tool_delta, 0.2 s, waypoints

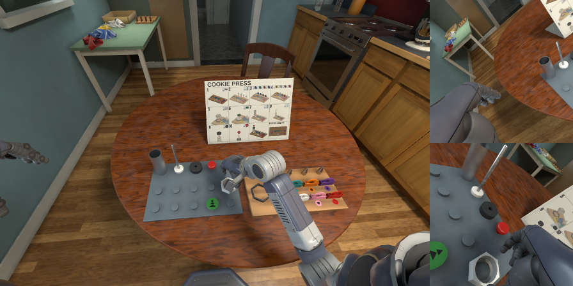R 60 568 347, 0 100 2, -58 -1 81, 36, tips 15 12 124, 15 82 125, 6 44 74, -10 40 66, -21 40 59. L -391 309 179, 0 100 0, 8 0 -100, 96, tips 15 12 123, 21 -106 124, 4 -106 125, -13 -107 122, -28 -104 102. Base. Camera 1390, 0 73 68, 100 0 0

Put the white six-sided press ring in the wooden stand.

R504504504499501501499t500500500i500500500m500500500r500500499l500500500 L500500500
